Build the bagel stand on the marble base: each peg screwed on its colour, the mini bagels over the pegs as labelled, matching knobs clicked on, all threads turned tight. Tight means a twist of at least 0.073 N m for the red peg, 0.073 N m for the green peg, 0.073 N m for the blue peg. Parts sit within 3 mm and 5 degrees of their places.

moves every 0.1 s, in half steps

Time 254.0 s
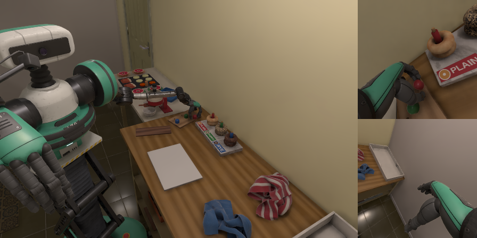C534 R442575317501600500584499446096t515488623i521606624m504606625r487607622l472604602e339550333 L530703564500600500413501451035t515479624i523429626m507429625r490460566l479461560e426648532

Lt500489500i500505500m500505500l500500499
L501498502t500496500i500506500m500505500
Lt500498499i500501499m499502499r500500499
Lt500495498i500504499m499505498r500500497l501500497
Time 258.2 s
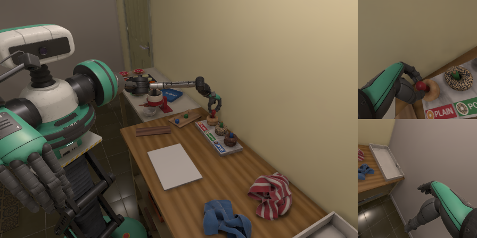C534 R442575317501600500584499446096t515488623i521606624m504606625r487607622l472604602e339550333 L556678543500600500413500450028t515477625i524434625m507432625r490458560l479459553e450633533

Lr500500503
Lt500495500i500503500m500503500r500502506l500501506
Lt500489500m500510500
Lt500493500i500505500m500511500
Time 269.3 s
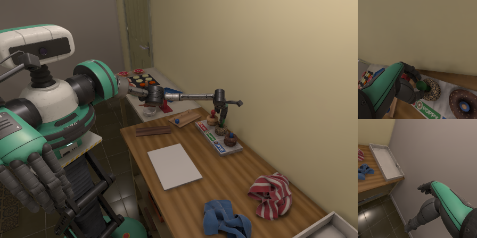C534 R442575317501600500584499446096t515488623i521606624m504606625r487607622l472604602e339550333 L565678519500600500465500406030t514476625i524431625m506432625r490459557l478459552e471636509

Lt501495500i500504500m500503500r500501509l501502507
Lt501493500i500510500m500504500
L500498500500498500500i500510500m500507500
Lt500499500i499506500l500500502
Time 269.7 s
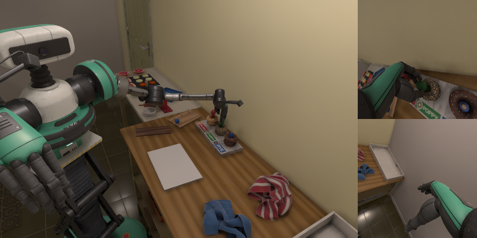C534 R442575317501600500584499446096t515488623i521606624m504606625r487607622l472604602e339550333 L565678519500600500466500406021t514473625i525437626m506437625r490460566l479461559e472636509

L500500500i499500499m500505500
L500504500500502500500t501492498i499505498m500501499
L500506500t502479494i498510497m499505497r500500498l500500498
L498510501t503471490i498515496m499509496r500500497l501500497
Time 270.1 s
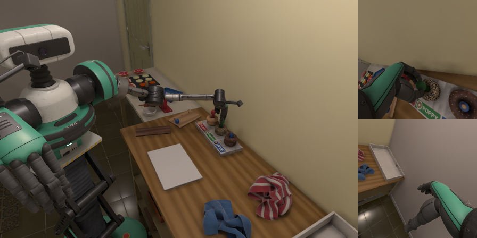C534 R442575317501600500584499446096t515488623i521606624m504606625r487607622l472604602e339550333 L565679519500600500465500406019t514472625i524438626m506439624r490460565l479461559e471636509

L498516501t504470489i497516495m499511495
L500522500t504470489i497517494r500500497l501499497
L500530500r500500497
L500536500l500500498
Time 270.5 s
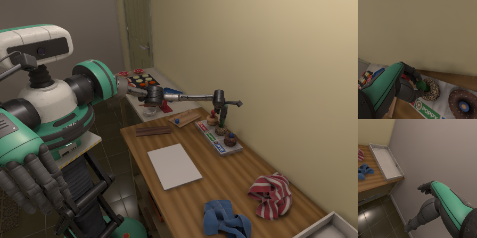C534 R441575317502600500584499446096t515488623i521606624m504606625r487607622l472604602e339550333 L565679519502600501466501406017t514471624i524438626m505440624r490460561l479460555e471636509

L500542500r500500497l500500498
hold
L501540502i497516494r500499497l500499498
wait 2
L501524502t504477492i497513496m500507497r499499498l500499498
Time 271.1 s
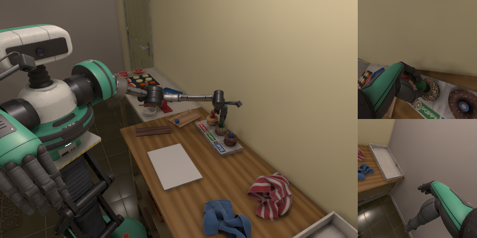C534 R440575317502600500584499446096t515488623i521606624m504606625r487607622l472604602e339550333 L565679519502600501466501406017t513471624i525438625m505440624r490459558l479459553e471636509

L501510502t503481495i498510497m501505499
L503502501t503485496i498509497m501503499
L501496502t502488497i498508498m501502499r500498499
L500492500t502489497i498506498m500501499
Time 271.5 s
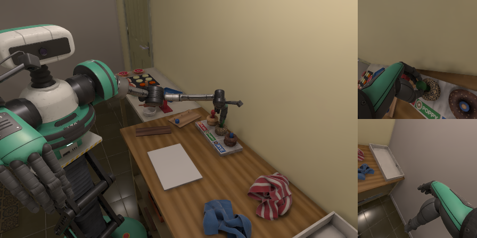C534 R442575317501600500584499446096t515488623i521606624m504606625r487607622l472604602e339550333 L565679519500600500465500406018t514472625i525438626m506440624r490458556l478458551e471636509

L500490500t502490498i498506499m500501500
L500490500t502491498i499506499r500500501
Lt502492499l500500501
Lt502494499i499505499m500501500r500501502l501501502
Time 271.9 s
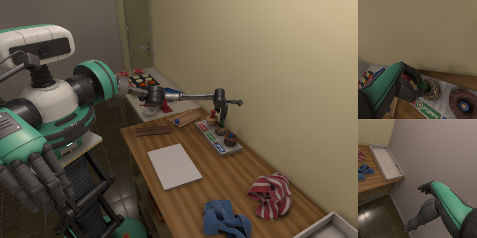C534 R442575317501600500584499446096t515488623i521606624m504606625r487607622l472604602e339550333 L565678519500600500465500406017t514471624i524438626m506439625r490457557l478458551e471636509

Lr500501502
Lt501496499i499503499
Lt500499500i500501500r500500499l500499499
L500494500t500501500i500499500m500499500
L500480500t500501500m500498500
